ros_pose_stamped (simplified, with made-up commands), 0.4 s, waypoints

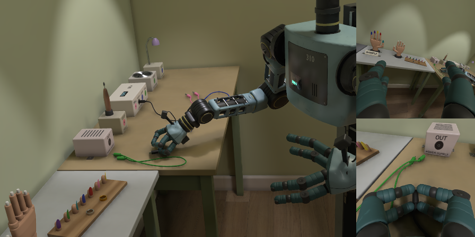R 502 -372 817, 83 -15 -53, -18 -98 0, 2, tips 19 -9 109, 19 10 109, -19 10 109, -19 -10 109. L 385 366 1071, 71 -70 -7, -65 -69 32, 112, tips 19 66 131, 19 -66 131, -19 -66 131, -19 66 131. Base. Camera 785 1086 1528, -24 -90 -38, -95 30 -11
right_pose: {position: {x: 0.5016, y: -0.3724, z: 0.8166}, orientation: {x: 0.872, y: -0.079, z: 0.482, w: 0.044}}
right_gripper: {position: 0.0022}
right_thumb: {thumb_x: 0.0186, thumb_y: -0.0088, thumb_z: 0.1091}
right_index: {index_x: 0.0186, index_y: 0.0096, index_z: 0.1092}
right_middle: {middle_x: -0.0186, middle_y: 0.0096, middle_z: 0.1093}
right_ring: {ring_x: -0.0186, ring_y: -0.0102, ring_z: 0.1093}
left_pose: {position: {x: 0.3851, y: 0.3661, z: 1.0709}, orientation: {x: 0.713, y: -0.164, z: 0.580, w: 0.358}}
left_gripper: {position: 0.1117}
left_thumb: {thumb_x: 0.0186, thumb_y: 0.0661, thumb_z: 0.1310}
left_index: {index_x: 0.0186, index_y: -0.0661, index_z: 0.1310}
left_middle: {middle_x: -0.0186, middle_y: -0.0661, middle_z: 0.1310}
left_ring: {ring_x: -0.0186, ring_y: 0.0662, ring_z: 0.1310}
base: {forward: 0.0000, left: 0.0000, turn_left: 0.000}

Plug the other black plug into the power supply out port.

right_pose: {position: {x: 0.5015, y: -0.3724, z: 0.8162}, orientation: {x: 0.872, y: -0.080, z: 0.481, w: 0.043}}
right_gripper: {position: 0.0000}
right_thumb: {thumb_x: 0.0186, thumb_y: -0.0012, thumb_z: 0.1093}
right_index: {index_x: 0.0186, index_y: 0.0032, index_z: 0.1092}
right_middle: {middle_x: -0.0186, middle_y: 0.0096, middle_z: 0.1083}
right_ring: {ring_x: -0.0186, ring_y: -0.0102, ring_z: 0.1083}
left_pose: {position: {x: 0.3849, y: 0.3661, z: 1.0710}, orientation: {x: 0.713, y: -0.165, z: 0.580, w: 0.358}}
base: {forward: -0.0001, left: -0.0003, turn_left: 0.000}
